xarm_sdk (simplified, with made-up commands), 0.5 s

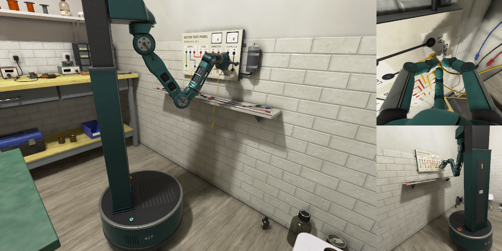R 598 108 1010, 55 67 -49, -74 13 -66, 11, tips 0 -13 152, 12 7 152, -12 7 152. Base. Camera -40 -1054 1133, 30 88 -37, 95 -32 1
arm.set_servo_cartesian([597.6, 108.3, 1009.9, -126.8, 34.9, -62.4])
arm.set_gripper_position(64)
arm.move_thumb(0.0, -13.0, 152.4)
arm.move_index(12.4, 7.1, 152.3)
arm.move_middle(-12.5, 7.2, 152.4)
base.move(0.0, 0.0, 0.0)

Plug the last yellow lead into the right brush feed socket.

arm.set_gripper_position(0)
arm.move_thumb(0.0, -4.9, 150.1)
arm.move_index(3.7, 2.4, 149.4)
arm.move_middle(-3.7, 1.9, 149.6)
